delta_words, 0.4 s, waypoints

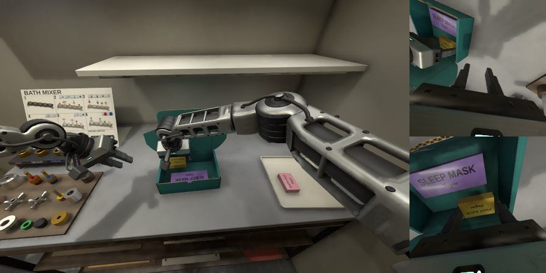R -113 433 386, -3 97 25, -99 0 -11, 69. L -279 361 317, 38 85 35, -89 45 -12, 36. Base. Head -8 38. Camera 1291, 0 62 79, 100 0 0

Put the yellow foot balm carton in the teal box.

R down 36 tipaway 0 open 15 L right 0 B500500500 E502498
